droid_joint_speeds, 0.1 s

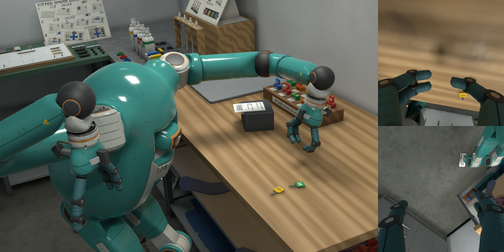R joints 127 145 -68 128 122 -116 -72, 202 -464 254, 0 0 -100, 0 100 0, 126, tips 0 -75 146, 12 74 147, -12 74 147. L joints 97 58 -57 87 -81 103 8, 520 184 75, -23 -8 -97, 71 -70 -11, 32, tips 0 25 129, 12 -24 131, -12 -24 130. Torso joints 386. Base. Camera 712 -1125 818, -35 82 -45, 93 36 -8

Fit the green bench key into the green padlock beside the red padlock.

[0.00, 0.00, -0.02, 0.01, -0.01, 0.01, 0.00, 0.00, 0.000, 0.000, 0.000, 0.000, 0.000, 0.000, 0.000, 0.000, 0.000, 0.18, -0.88, -0.30, -1.43, 0.67, 0.10, -0.53, 0.75, 0.000, 0.000, 0.000, 0.000, 0.000, 0.000, 0.000, 0.000, 0.000, 0.004, 0.000, 0.000, 0.00]
